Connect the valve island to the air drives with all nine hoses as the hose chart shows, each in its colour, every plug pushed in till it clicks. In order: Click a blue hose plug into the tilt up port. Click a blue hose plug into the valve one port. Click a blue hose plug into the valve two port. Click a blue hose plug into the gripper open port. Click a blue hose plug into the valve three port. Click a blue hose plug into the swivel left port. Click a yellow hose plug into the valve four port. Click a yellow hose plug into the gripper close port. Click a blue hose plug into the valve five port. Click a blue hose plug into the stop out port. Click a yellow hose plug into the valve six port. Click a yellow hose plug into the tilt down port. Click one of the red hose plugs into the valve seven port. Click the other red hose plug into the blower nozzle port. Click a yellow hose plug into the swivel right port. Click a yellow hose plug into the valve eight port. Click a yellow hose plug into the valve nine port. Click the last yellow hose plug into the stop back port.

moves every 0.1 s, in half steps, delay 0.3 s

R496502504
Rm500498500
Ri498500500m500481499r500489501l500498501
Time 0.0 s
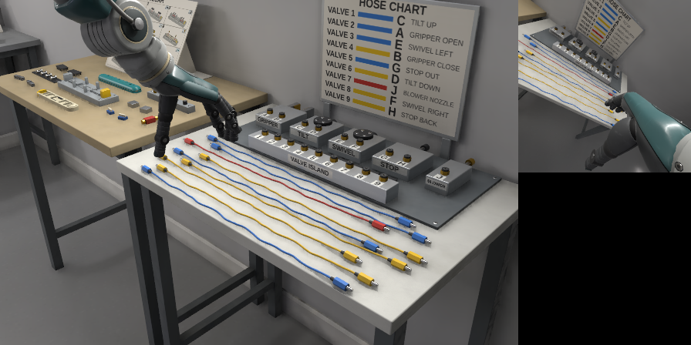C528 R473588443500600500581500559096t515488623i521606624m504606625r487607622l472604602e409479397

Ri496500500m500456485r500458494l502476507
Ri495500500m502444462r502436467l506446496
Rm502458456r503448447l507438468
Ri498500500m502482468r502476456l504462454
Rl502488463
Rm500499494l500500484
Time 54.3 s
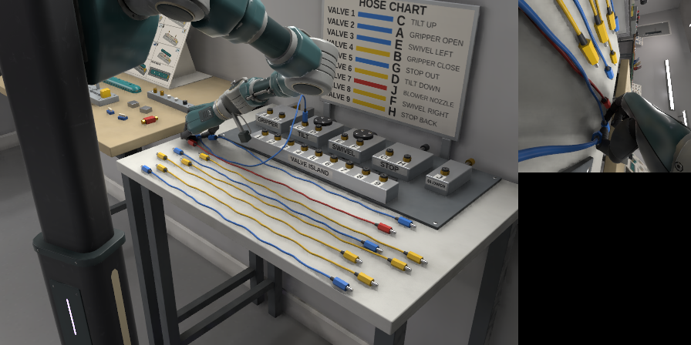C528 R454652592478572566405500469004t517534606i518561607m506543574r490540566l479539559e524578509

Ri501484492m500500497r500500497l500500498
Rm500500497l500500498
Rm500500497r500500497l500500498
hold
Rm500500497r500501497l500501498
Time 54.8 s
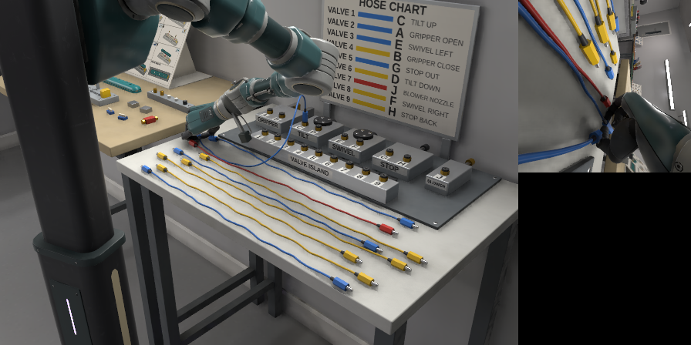C528 R454652591478572566405500469000t517536605i519559606m506544569r490540561l479539555e524578508

R500494498
R502470498498502498500m500500497l500501498
R500442498488506496500t502513493i503486492m500501498r499501498
R500426494472516490500t501509496i502490495m500501498l500501498
R500426494458524488500t500506497i501493496
R500432496454528490500t500508496i502491495m500501499r500502499l500501499
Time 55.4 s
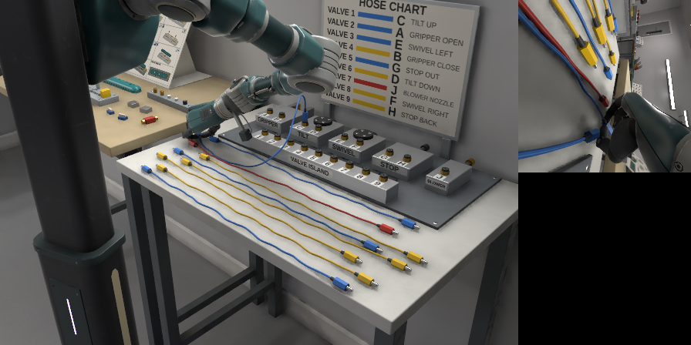C528 R454650591479572566405500469000t518536605i518558607m507544565r491541558l479540552e526576509

R502440496452530492500t500510494i502489494
R504442496452532494500t501512493i503488493
R504446498452532496500t501511494
R504448502452532498500t501506497i500493496
R506452502452532502500t502505498
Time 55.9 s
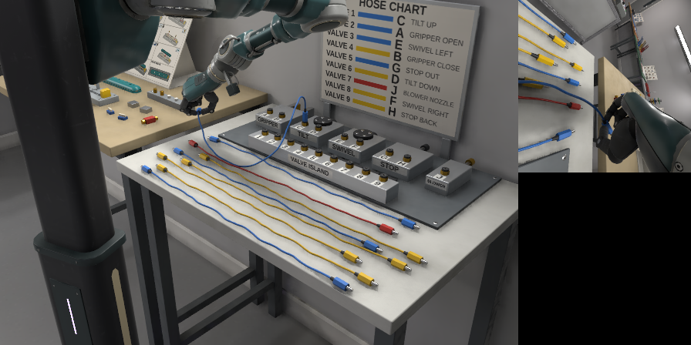C528 R456632590496592539401500489002t518535606i518558607m506545562r490543556l478542550e529547523

R508452504454532506500
R510456502454532508500
R514458504456532510500
R520462504456532512500
R524466504458534516500
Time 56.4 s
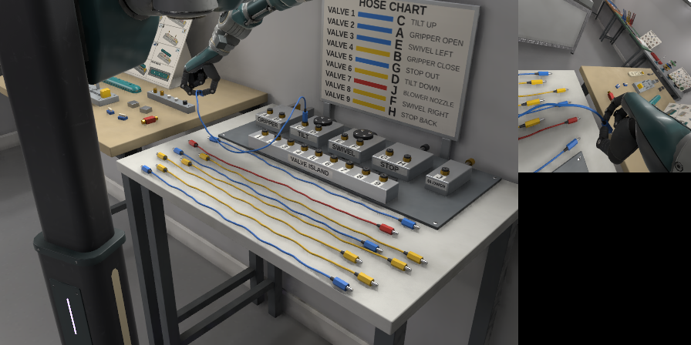C528 R458619588499600496402500519002t518535606i519558607m506545562r490543556l478542550e525535529

R530472502460536518500i501494497
R536478502462536520500
R540484500464536522500
R542492500468538524500t501509497i501493497
R546496498472540524500
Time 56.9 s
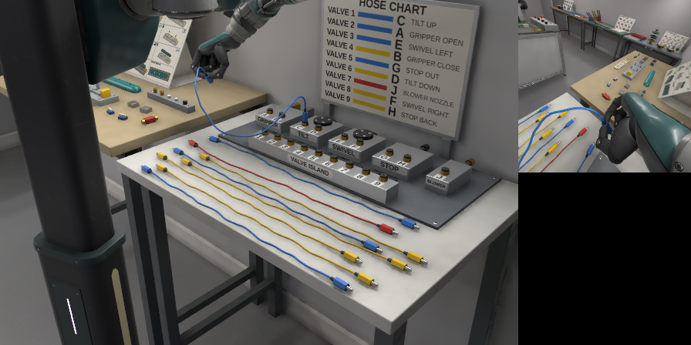C528 R463609588478589461412500548002t518535606i519558607m506545562r490543556l478542550e525536528

R550502496474542524500
R554506490480546520500
R556508482492552512500
R556508472498554506500
R554510466502556502500
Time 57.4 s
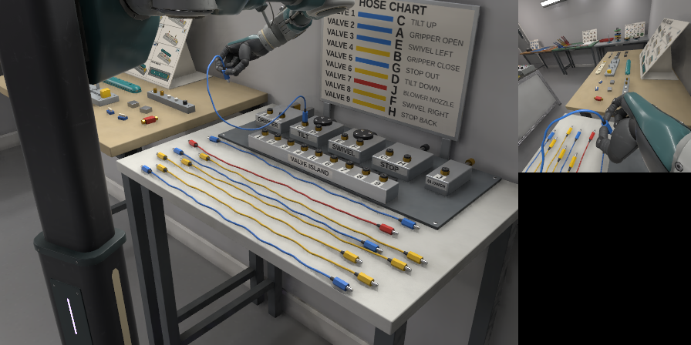C528 R475606588444567452435500576002t518535606i519558608m506545562r490543556l478542550e533543520

R550514460502556500500
R548516454500556500500
R550522452500556500500
R550532450502556500500
R552544452502550500500
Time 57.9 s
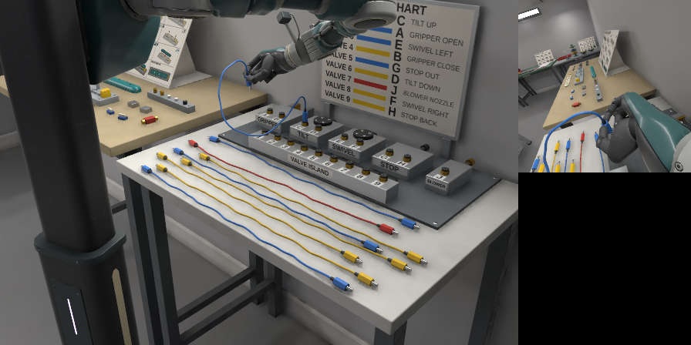C528 R490608582423562484480500598002t518535606i519558608m506545562r490543556l478542550e549543495

R550554458500542500500t501509495i501491495
R544556470500528500500t501508496i501492496
R532550480500514500500
R520534488
R508514494
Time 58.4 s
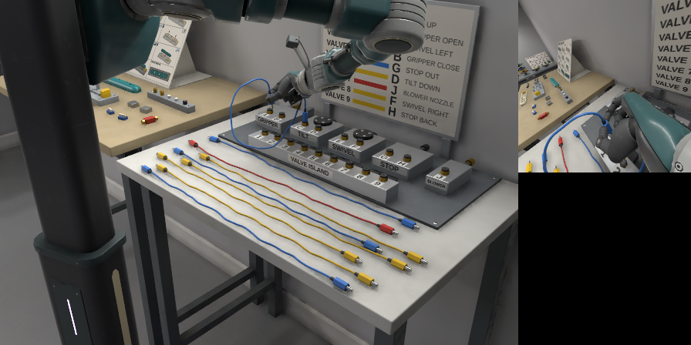C528 R503617571424562519523500597002t518535606i519558608m506545562r490543556l478542550e554548469

hold
R496498500
hold
hold
hold
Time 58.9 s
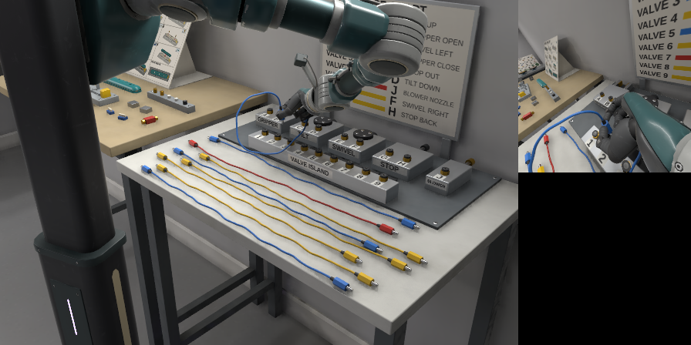C528 R510626567426562526533500595002t518535606i519558608m506545562r490543556l478542550e552554464

R482502504504500504500
R464506510508498508500
R454512512508498510500t501509495i501491495
R458514512508500508500t501508496i501491496
R468516510506500506500
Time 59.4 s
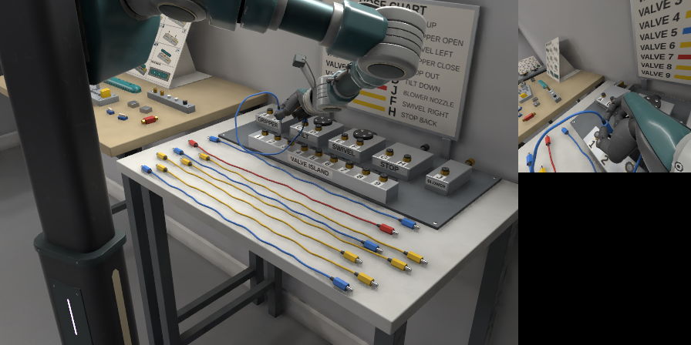C528 R508627568425560527532499595002t518535606i519558608m506545562r490543556l478542550e552556464

R478514506
R488508502
hold
R498500498
hold
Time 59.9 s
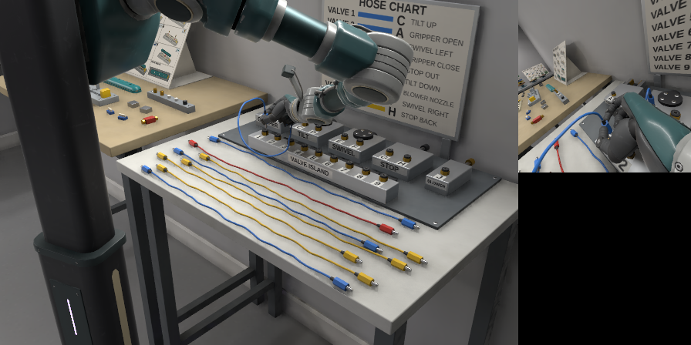C528 R500630571421554529532496595002t518535606i519558608m506545562r490543556l478542550e548566465

hold
hold
hold
hold
hold
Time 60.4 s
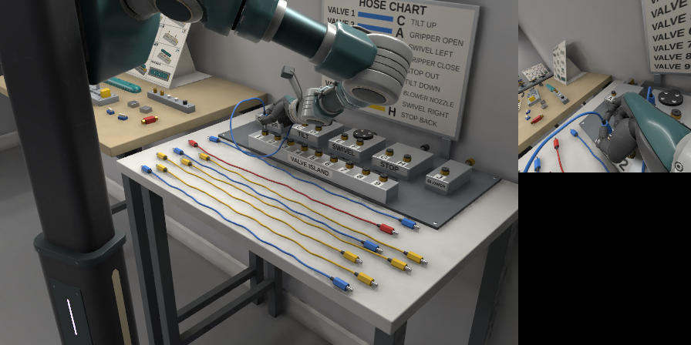C528 R500631571421555529532496595002t518535606i519558608m506545562r490543556l478542550e547567465

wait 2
R496500498
R496504500
R494506502
R494508504
R496508504
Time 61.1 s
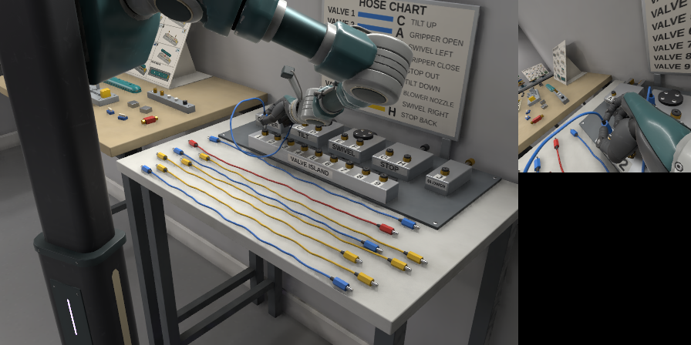C528 R500631571421555529532496595002t518535606i519558608m506545562r490543556l478542550e547567465

R498508502
R498508500
R498510498t500509495i501491495
R498510498t500511494i501489494
R498512500t501513493i502487493
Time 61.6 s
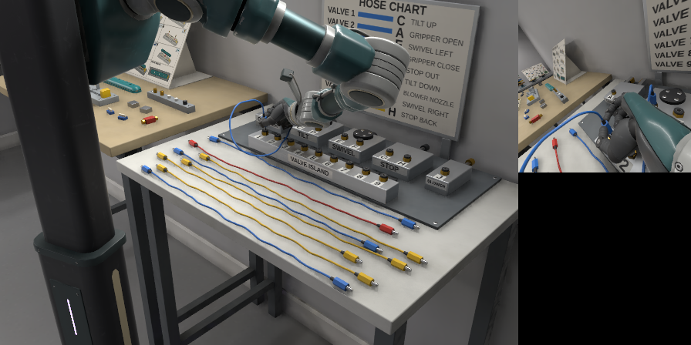C528 R499633572421554529532496595002t518535606i519558608m506545562r490543556l478542550e547569466

R498498498t501515492i503486492
hold
hold
hold
hold
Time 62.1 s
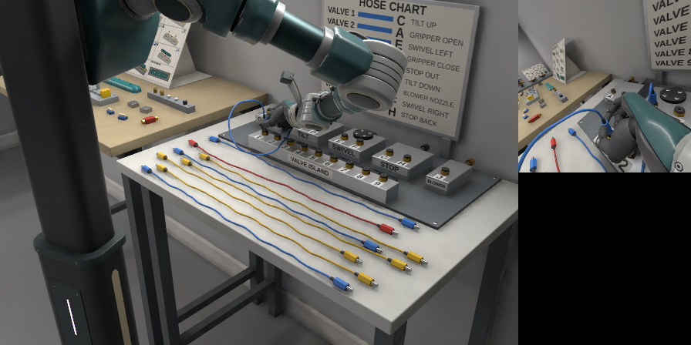C528 R499634572421555529532496595001t519535606i518558608m506545562r490543556l478542550e546569466

hold
Rt500511495i502489494
Rt500508496i502491495
R496498498504500498500
R496498496510500496500
R496502496508500496500
R496508498504500498500
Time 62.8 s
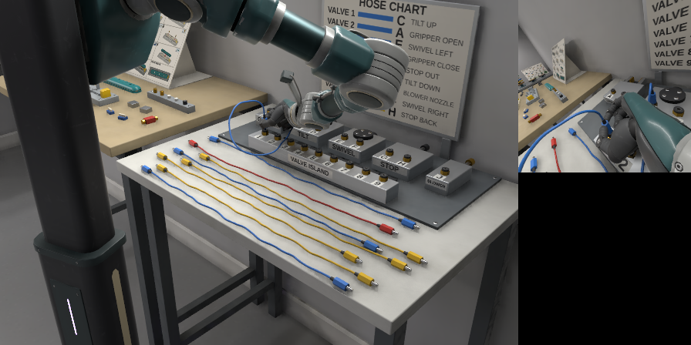C528 R499634572421555529532496595002t518535606i518558608m506545562r490543556l478542550e546569466

R496514498
R498518496t500510495i501490495
R498520494t500512495i501488494
R498520492t500513494i502487493
R498520492t500515493i503485491
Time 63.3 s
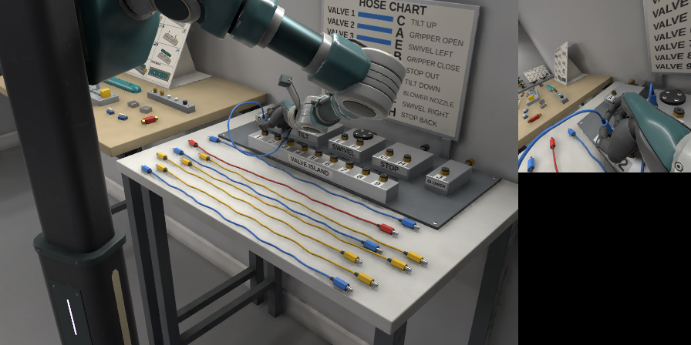C528 R499634572422555532532490594002t519535606i519558608m506545562r490543556l478542550e544573464

R496518496t500516491i504483489
Rt500516491i501482488
R496512498
hold
hold
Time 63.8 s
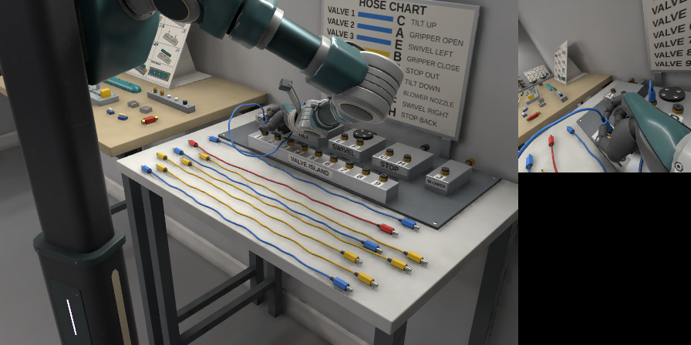C528 R499636571422555532531490594000t520537605i520559608m506545562r490543556l478542550e544574464

hold
R496514494
R496518494
R496518494
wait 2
R496510494t499513494i503484491m500499501r500500501l500500501
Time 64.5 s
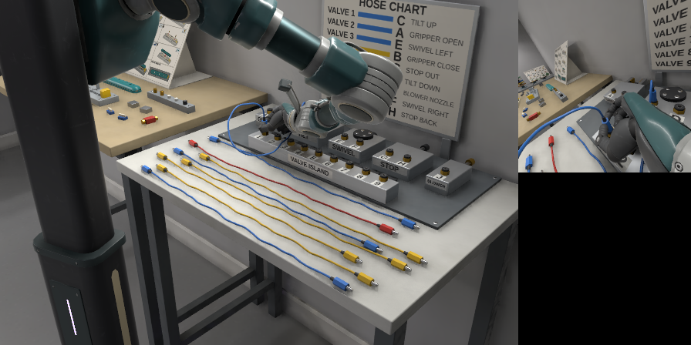C528 R499636571422554532531490594000t520538604i518558608m506545562r490543556l478542550e543574464

R496504494t498504499i501493495m500499505r500500503
R496502494t497495502i499504499m500499507r500499505l501498504
Rt498492501i499508500m500498509r500498505l501498505
Rt498489502i499508500m500499508r500499504
Ri499506500l500499503
Rt500497501i500501500r500500502l500500503
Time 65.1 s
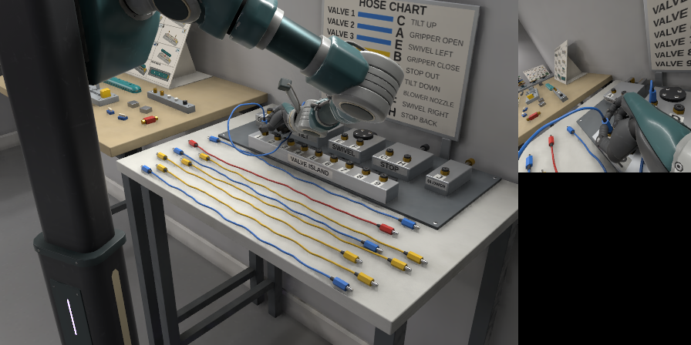C528 R499636571423555532531490594000t519537604i518560607m506544567r490543558l478541552e544574464

R498494500t500498500i500501500r500500502l500500503
R508474496r500500502l501500504
R516452494500498498500l501500502
R516444494498484490500r500499501
R512446496494468480500r500499501
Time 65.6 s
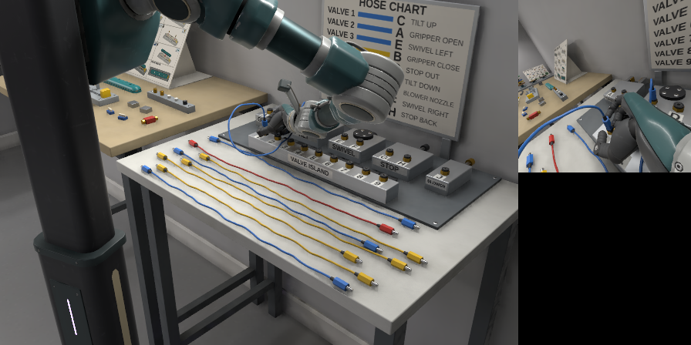C528 R499636571423555531532491594014t518527606i517568608m506543574r490542563l478539558e544574463

R510450498494458474500e532408546
R508450498496454470500r500499501
R502452496498452468500t500501500
R498450500500450468500t500505499i501495498m500500499r500500499l500500499
R488456504502450468500t500502500i500498500m500501500r500500501
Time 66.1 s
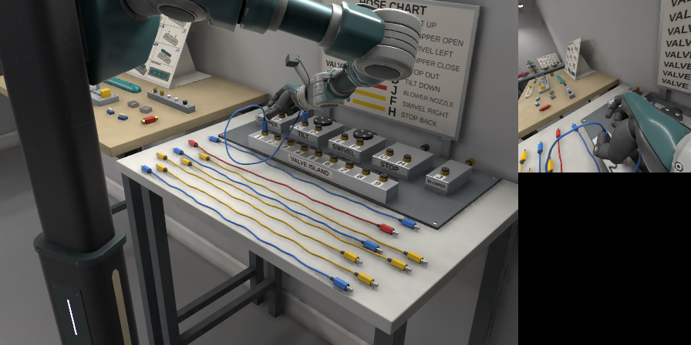C528 R503623569425564515512490599016t517525606i517568608m506543574r490541565l479539560e552555469

R480462508506450468500t500503499i500497499m500500499r499500500
R472468510510450470500t500509497i501492497m500500497r500500498l500500498
R468474512512450470500t500499500i500500501m499500500r499500500l500499500
R464480512516450472500t500503499i500495499m500500499r500500499l500500499
R462484512518450474500t500496502i499504502m500500502r500500502l500500501
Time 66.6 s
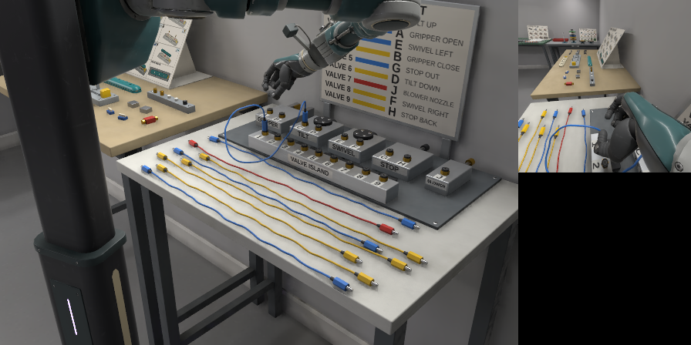C528 R502612569447584487465492593012t518528606i517566607m506544574r490540566l479539559e553539482

R462488512520450478500
R462490514522450480500r500500501
R462492512524450482500
R462494512526450484500
R462498510526450486500
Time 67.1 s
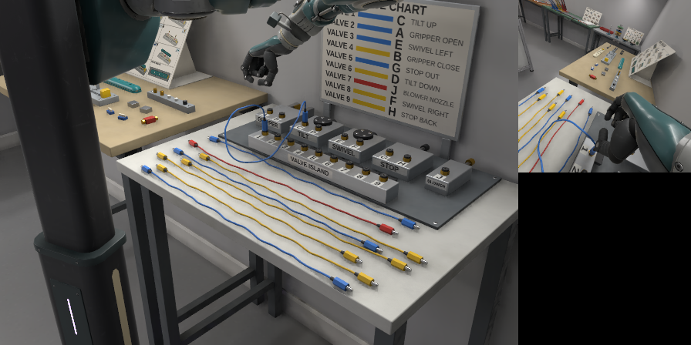C528 R494608572477596483425494566009t517530605i518564607m506543573r490540566l478539559e550534495

R462500510528450488500
R462500512530450492500
R462502510528450496500
R464508510528450498500
R468516508530450500500
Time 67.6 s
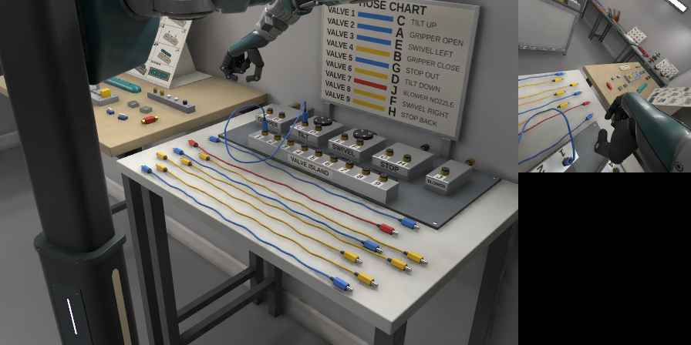C528 R486607577496600501403496524010t517529606i518565607m506543574r490540566l478539559e545534505

R472524508530450504500
R476530506528450506500
R478534504526450510500
R480536504526450512500
R484538502526448514500
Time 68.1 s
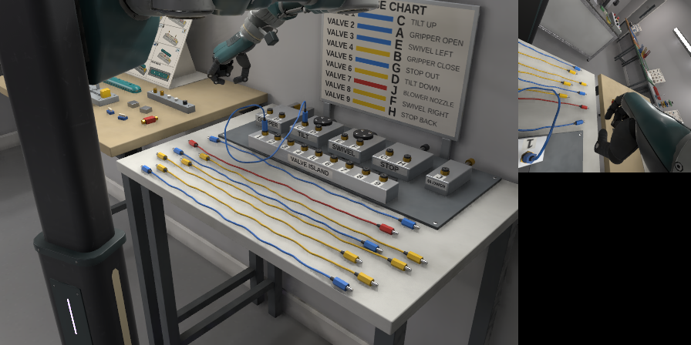C528 R477610581491596526403497477010t517529606i518565607m506543574r490540566l478539559e542541509

R484540502524448516500
R484542504522448516500
R484546504520448518500
R486552504514450518500
R484560504510452514500
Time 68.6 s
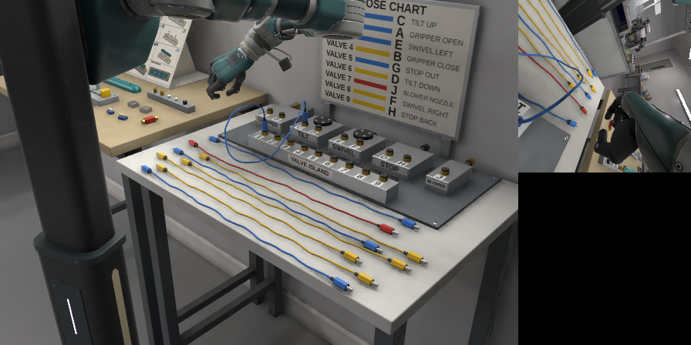C528 R472620582465585538424498435010t517529606i518565607m506543574r490540566l478539559e536554512

R482560506506464508500
R482556504502482502500
R488540500
R496520498
hold
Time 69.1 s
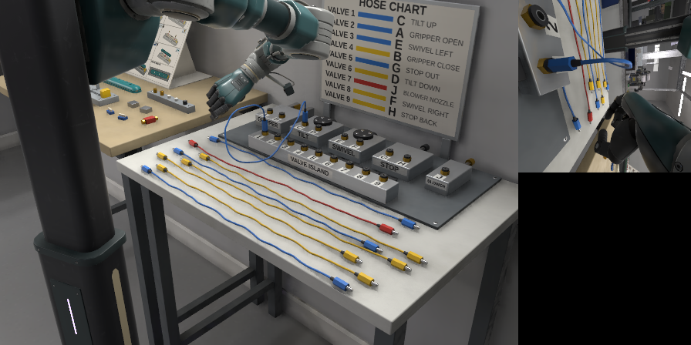C528 R467634584439574528458500409010t517529606i518565607m506543574r490540566l478539559e521565522

hold
R496498500
R492506502
R486520504
R484532504500500498500
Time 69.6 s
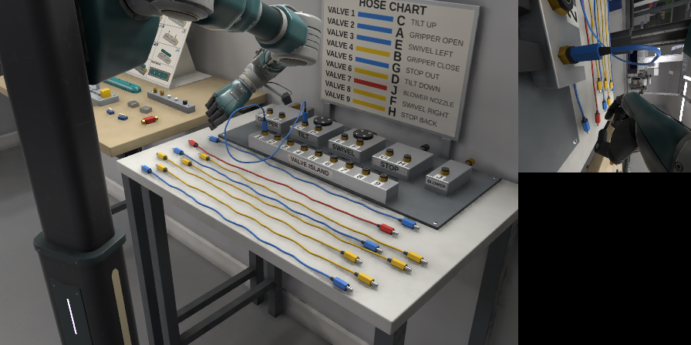C528 R466640584438574527460500408010t517529606i518565607m506543574r490540566l478539559e517568524

R488538504
R492534504
R494526500
R494516496
R492506488
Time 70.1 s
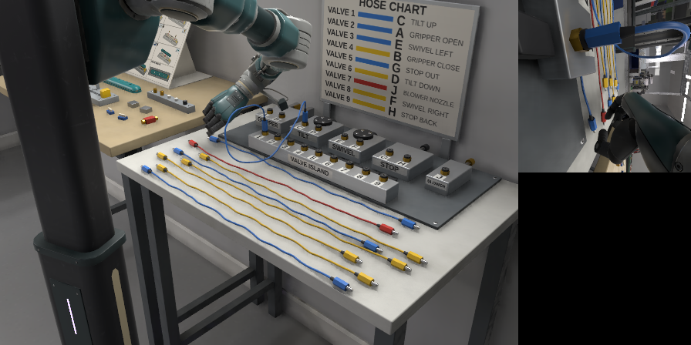C528 R464646585439575526460500408010t517529606i518565607m506543574r490540566l478539559e511571526

R488500484
R486498482
R484500482
R486500482
R488500486
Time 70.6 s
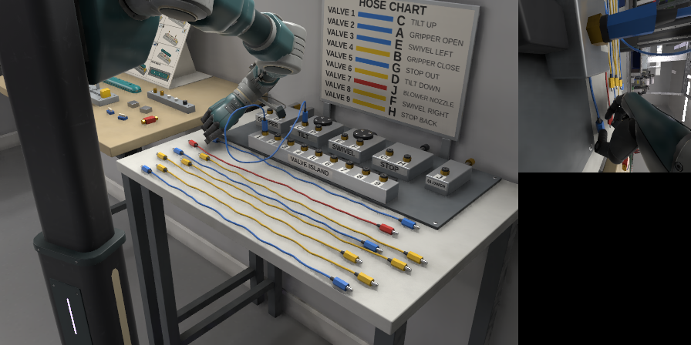C528 R462650584439575527460500408010t517529606i518565607m506543574r490540566l478539559e510573525

R494498492
hold
hold
hold
R498506498
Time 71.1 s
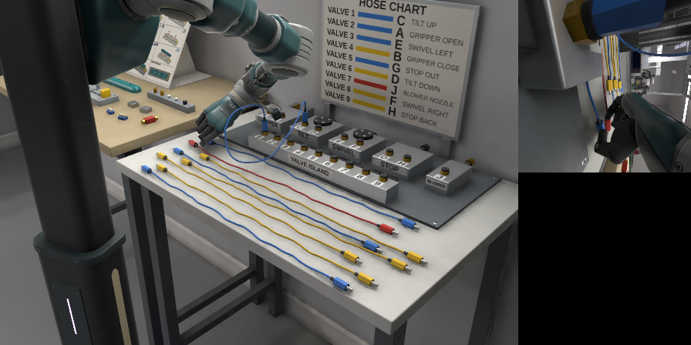C528 R459650580439575527460500408010t517529606i518565607m506543574r490540566l478539559e513573523

R498514498
R496514498
R496504500
Rt500504501i500496501
R498502498
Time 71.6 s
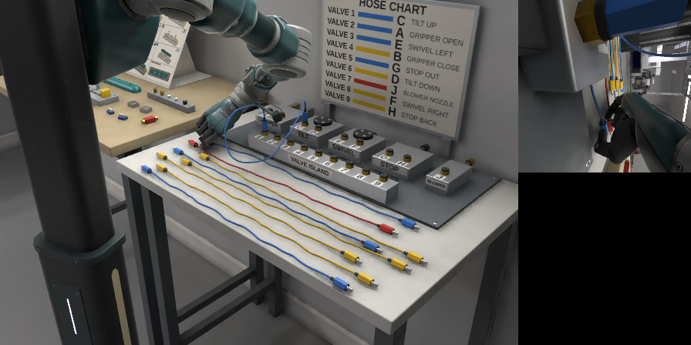C528 R460652580439575526460500408010t517529606i518565607m506543574r490540566l478539559e512574523

R498504498i500496501
R498506500t500502500i500495500
R498508500i501495500
Rt501502500
Rt501501499i501497499
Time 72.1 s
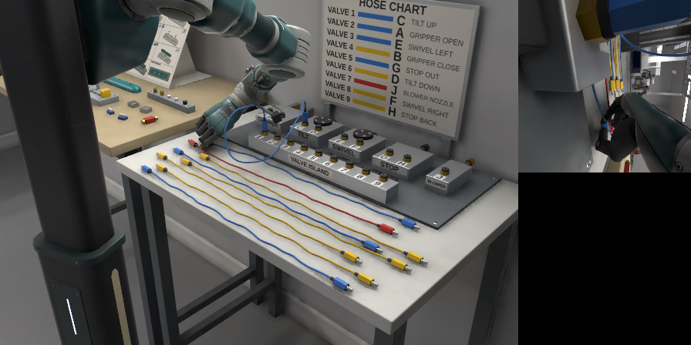C528 R459652580439575526460500408005t517533607i518563608m506543574r490540566l478539559e512574523

Rt502509495i502490495m500500498r500500498l501500498
R500506500t502515491i503484491m500500497r500500497
Rt503517490i503484491m500500497l501500497
Rt503516491i503484492m500500497r500500497
R500506498m500500497r500500497l501500498
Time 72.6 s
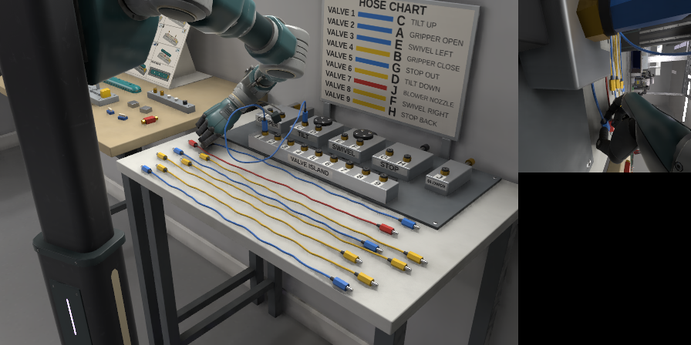C528 R459652580439575526460500408003t517534605i519560606m506543573r490540565l479539558e511574524

Rm500500497l501500498
Rm500500497r500500497l500500498
hold
R500490498m500500497r500501497l500500498
R500464496
R500436494502510500500t501514492i503486492m500500497r500501498l500501498
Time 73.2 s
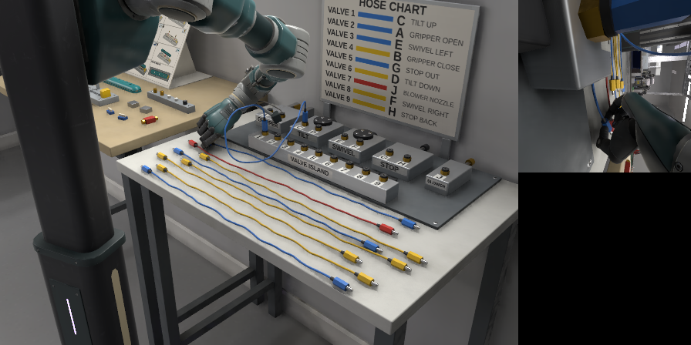C528 R459652580439575526460500408000t517536605i518559606m506543568r490540561l479539555e511574524

R504418486502528500500t500510495i502490495m500501498r500501498
R508412480500544500500
R506416480498552498500t500512494i502488494m500501499r500501499l500501499
R502424482494554494500t501513492i503487492m500501499r499502499
R500432484486554488500t501515491i503485491l500501499
